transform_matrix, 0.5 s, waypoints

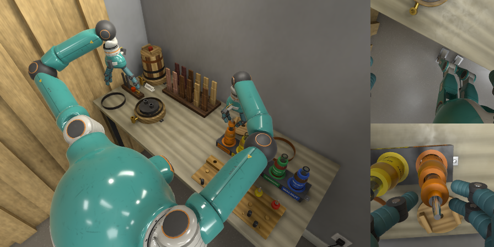R 577 -25 1005, 1 3 -100, 1 100 3, 35, tips 0 -25 144, 12 29 146, -12 27 147. L 306 398 1173, 0 0 -100, 42 -91 0, 126, tips 0 75 145, 12 -74 147, -12 -74 147. Base. Camera -46 -370 1726, 47 51 -72, 70 -72 -5
right matrix: -1.000 0.005 0.006 0.577 0.005 1.000 0.031 -0.025 -0.005 0.031 -1.000 1.005; gripper: 0.035; thumb: 0.000 -0.025 0.144; index: 0.012 0.029 0.146; middle: -0.012 0.027 0.147
left matrix: 0.907 0.421 0.001 0.306 0.421 -0.907 -0.005 0.398 -0.001 0.005 -1.000 1.173; gripper: 0.126; thumb: 0.000 0.075 0.145; index: 0.012 -0.074 0.147; middle: -0.012 -0.074 0.147
base: 0.000 0.000 0.000

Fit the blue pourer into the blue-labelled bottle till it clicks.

right matrix: -1.000 0.005 0.005 0.546 0.006 1.000 0.031 -0.046 -0.005 0.031 -1.000 1.069; gripper: 0.046; thumb: 0.000 -0.032 0.146; index: 0.012 0.031 0.146; middle: -0.012 0.031 0.146
left matrix: 0.907 0.421 0.001 0.306 0.421 -0.907 -0.005 0.399 -0.001 0.004 -1.000 1.173
